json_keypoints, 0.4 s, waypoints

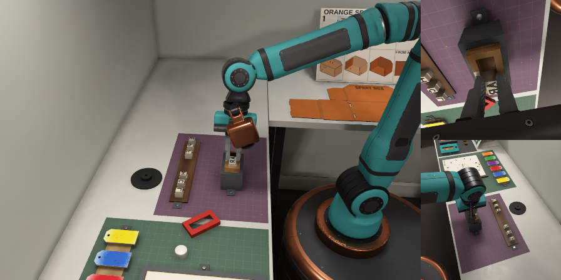R 454 249 90, -4 30 -95, -98 -20 -2, 17. Camera 258 1049 735, 25 -77 -58, -95 -30 -1
{"arm": {"points": [458.9, 213.5, 204.6, 472.3, 252.9, 90.5, 436.0, 245.4, 89.7]}}

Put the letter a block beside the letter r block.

{"arm": {"points": [459.0, 213.5, 208.5, 479.6, 254.4, 94.6, 428.6, 243.9, 93.5]}}
